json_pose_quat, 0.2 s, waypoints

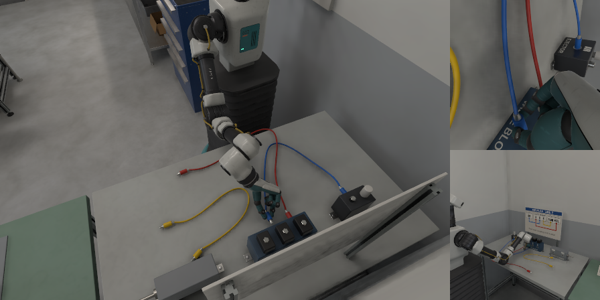R 683 -253 909, 71 -20 -68, 5 97 -24, 4, tips 15 33 124, 16 59 126, 7 45 63, -10 43 56, -22 41 51. Base. Camera 930 -506 1700, -55 24 -80, 44 90 -3
{"arm": {"position": [0.683, -0.253, 0.909], "rotation": [0.383, -0.022, 0.916, -0.121], "gripper": 0.004, "thumb": [0.015, 0.033, 0.124], "index": [0.016, 0.059, 0.126], "middle": [0.007, 0.045, 0.063], "ring": [-0.010, 0.043, 0.056], "little": [-0.022, 0.041, 0.051]}, "base": [0.000, 0.000, 0.000]}

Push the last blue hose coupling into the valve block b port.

{"arm": {"position": [0.694, -0.254, 0.909], "rotation": [0.386, -0.046, 0.914, -0.112], "gripper": 0.000, "thumb": [0.015, 0.042, 0.122], "index": [0.018, 0.049, 0.123], "ring": [-0.011, 0.043, 0.056], "little": [-0.021, 0.041, 0.052]}}
